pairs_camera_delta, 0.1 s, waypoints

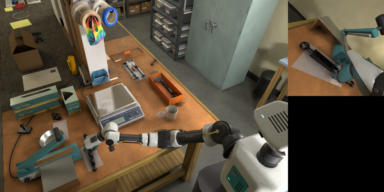R -332 335 1240, -30 62 73, -89 9 -45, 10, tips 15 29 124, 15 63 125, 7 45 63, -10 42 56, -22 42 51. Base. Camera 1120, 0 -72 -69

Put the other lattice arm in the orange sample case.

position x=+13 y=-46 z=-50 rotation rx=-0.1 ry=-0.1 rz=+0.0 grip=-10 thumb thumb_x=+1 thumb_y=+11 thumb_z=-3 index index_x=+1 index_y=-9 index_z=-3 middle middle_x=+0 middle_y=+0 middle_z=+0 ring ring_x=+0 ring_y=-1 ring_z=+0 little little_x=+1 little_y=-1 little_z=+0 | base forward=+0 left=+0 turn_left=+0.0
